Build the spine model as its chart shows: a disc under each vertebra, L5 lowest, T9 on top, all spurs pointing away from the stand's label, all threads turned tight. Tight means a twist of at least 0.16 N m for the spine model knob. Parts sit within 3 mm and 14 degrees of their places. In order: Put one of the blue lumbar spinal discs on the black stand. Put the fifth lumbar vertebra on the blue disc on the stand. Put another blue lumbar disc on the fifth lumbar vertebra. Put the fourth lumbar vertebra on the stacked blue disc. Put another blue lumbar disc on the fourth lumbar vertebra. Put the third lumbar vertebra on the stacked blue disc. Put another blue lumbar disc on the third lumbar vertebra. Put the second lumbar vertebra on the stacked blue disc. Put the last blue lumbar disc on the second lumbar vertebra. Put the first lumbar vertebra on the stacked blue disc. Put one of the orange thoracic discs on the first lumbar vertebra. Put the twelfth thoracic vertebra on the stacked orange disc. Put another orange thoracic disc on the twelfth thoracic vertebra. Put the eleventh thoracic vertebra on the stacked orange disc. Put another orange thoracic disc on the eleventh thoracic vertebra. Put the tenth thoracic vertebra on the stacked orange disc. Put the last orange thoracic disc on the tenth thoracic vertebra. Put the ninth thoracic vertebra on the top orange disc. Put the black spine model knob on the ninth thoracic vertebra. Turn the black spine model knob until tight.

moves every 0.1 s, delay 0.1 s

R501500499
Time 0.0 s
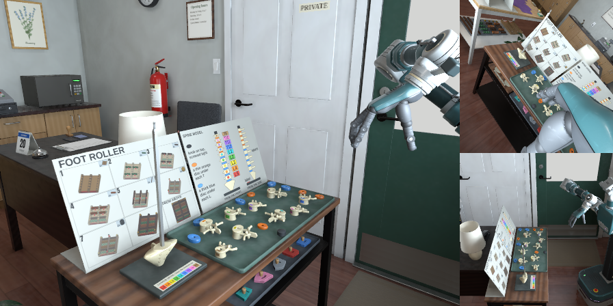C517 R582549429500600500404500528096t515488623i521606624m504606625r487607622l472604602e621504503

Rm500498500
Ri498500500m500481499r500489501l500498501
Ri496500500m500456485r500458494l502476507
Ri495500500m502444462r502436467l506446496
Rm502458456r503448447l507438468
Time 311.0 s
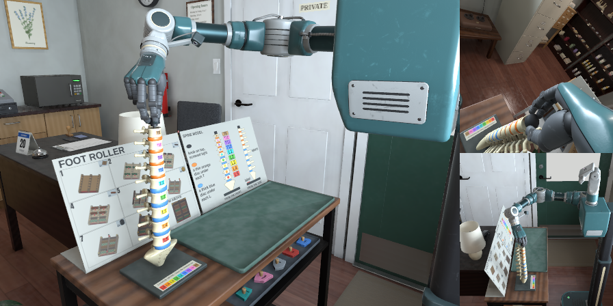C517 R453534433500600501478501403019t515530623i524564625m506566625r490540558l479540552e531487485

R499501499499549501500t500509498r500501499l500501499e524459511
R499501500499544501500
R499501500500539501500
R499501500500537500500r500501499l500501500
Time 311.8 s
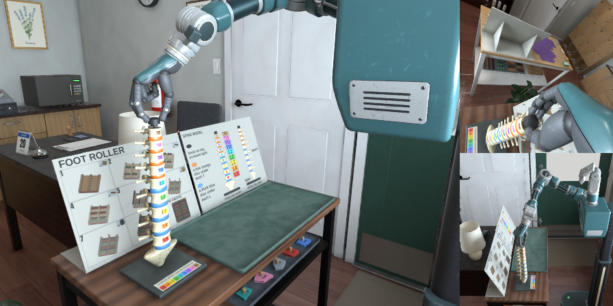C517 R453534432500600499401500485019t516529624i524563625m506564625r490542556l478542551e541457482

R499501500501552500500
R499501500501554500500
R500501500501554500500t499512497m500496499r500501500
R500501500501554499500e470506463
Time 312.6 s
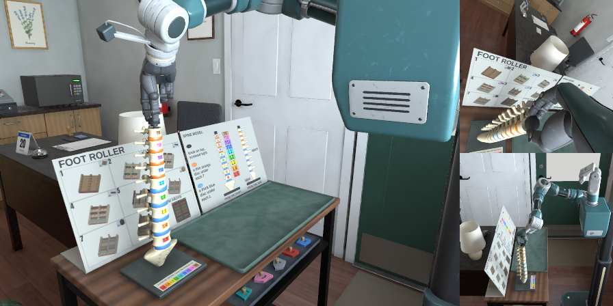C517 R452534433499600499471501596019t512528624i524562625m506564626r490543556l478542551e520465463

R502502499501554499500e480522467
R502502499501553499500e486499462
R501501498500547499500t504513497e490491463
R501501498500538500500e493492470
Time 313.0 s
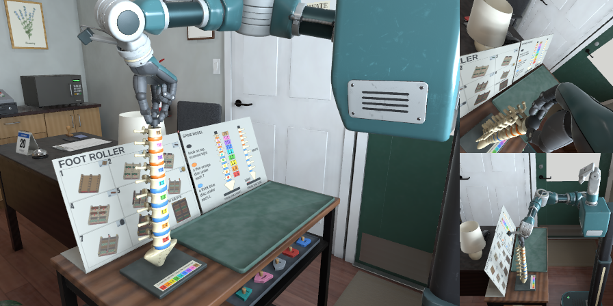C517 R452534433500600500545500589020t513528624i524562625m506564625r490543556l478542551e511475452

R501501498500525500500
Re497500490
Rt503510497i499494498m500493497
R501501499500500500500
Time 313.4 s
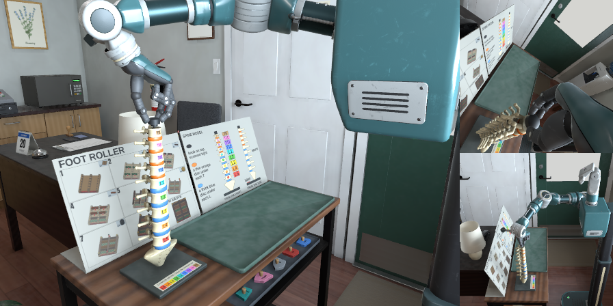C517 R452534433500600500575500566019t514530624i524564625m506565626r490543556l478542551e509472444

hold
Rt501505499i499497499m500497499
Rt500501500i500501500m500500501
Rt500499500i500502500m500501500
Rt500499500i500502500m500502500
Rt500498500i500502500m500502500
Rt500497500i500503500m500503500
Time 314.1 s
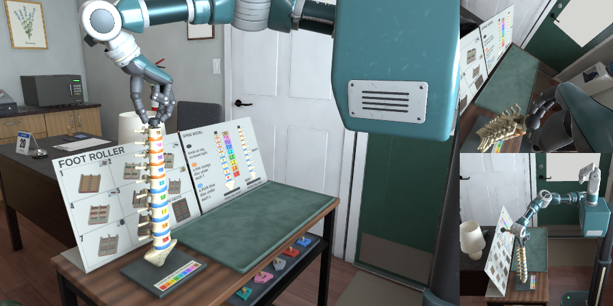C517 R452534433500600500575500566023t514528624i524566625m506567626r490543556l478542551e509473444

Rt501495500i500505500m500505500r500500503l500500502
Rr500498506l501498505
Rm500502499r500499504l501496505
Rr500498506l501498505
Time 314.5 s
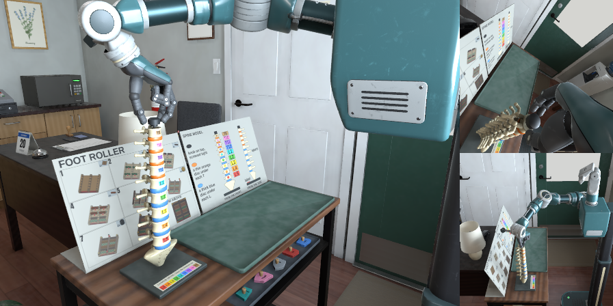C517 R452534433500600500575500567032t514524624i524570625m506572626r490543559l478542553e509473444

R501499499500493500500m500499500r500498503l500500503
R501499500500482500500r500498503l500500503e502501510
R502499500500468500500r500500502e505506523
R503500501500457500500e508512534
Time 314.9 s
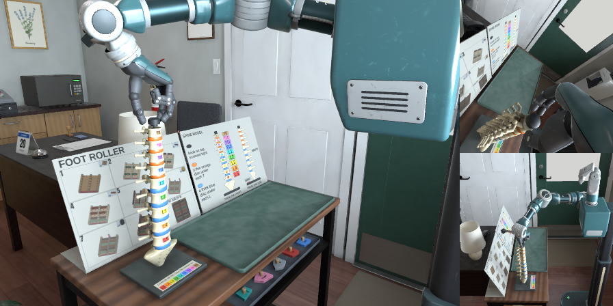C517 R452534432500600500567500574033t515523624i524571625m506571625r490540564l479540558e509472445

R502499501500450501500
R502499500500448501500e514503537
R502499499500448501500
R501500499500448500500
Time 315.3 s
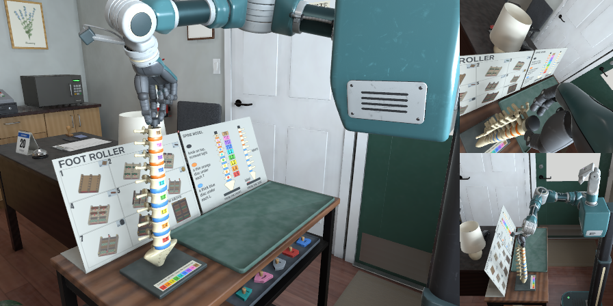C517 R452534433500600500507500600033t515523624i524571625m506571625r490540566l479539559e514474459

R501499500500447501500
R501499500500447501500
R502500500500448501500e530501539
R501500500500448500500
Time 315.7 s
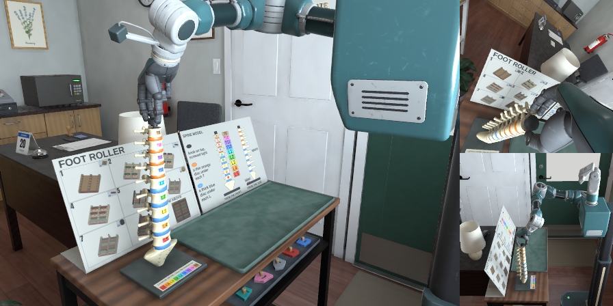C517 R453534433500600500430500571033t515523624i524571625m506571625r490540566l479539559e527473478

R501499499500448500500
R500499499499448500500e529512530
R500500499499450500500
R500500500499453501500
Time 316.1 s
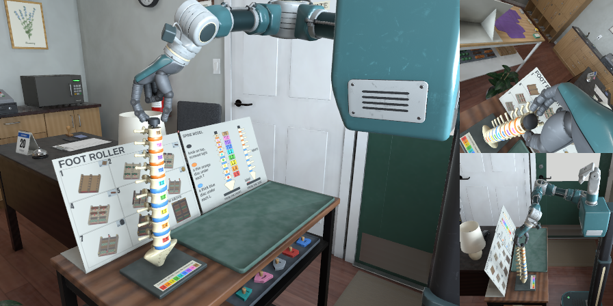C517 R453534433501600501400501506033t515523624i524571625m506571625r490540566l479539559e539477489

R500500499499455501500
R499500499499457500500
R499499499499458500500
R499500499499456500500e487536495
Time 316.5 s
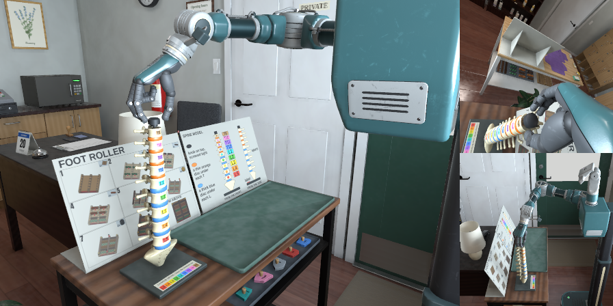C517 R453534433500600501412500452033t515523624i524571625m506571625r490540566l479539559e541484492

R500500499500452500500
R501501498500449500500
R501500497500448501500e468508471
R501500497500447500500
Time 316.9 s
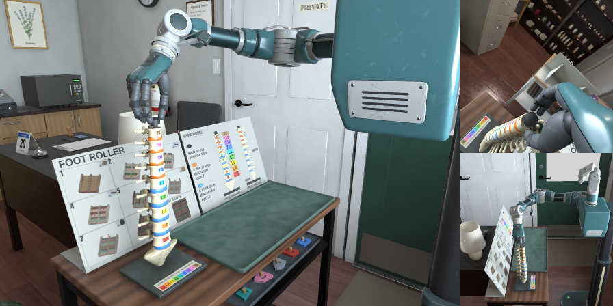C517 R453534434500600500460500408033t515523624i524571625m506571625r490540566l479539559e534495488

R500499498501447500500
R501501498501447500500e463488452
R501500498501447501500
R501499499501453501500
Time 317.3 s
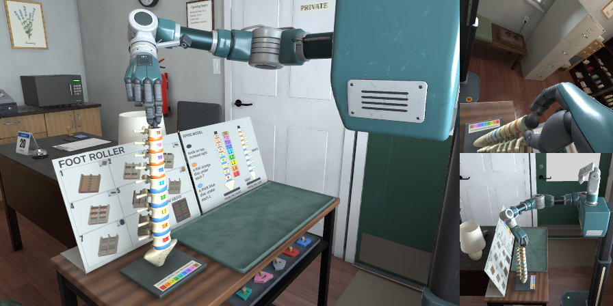C517 R453534433500600499541499409033t515523624i524571625m506571625r490540566l479539559e517493468

R501500499501462500500e480484456
R501500500502476500500
R501498501502489500500
hold
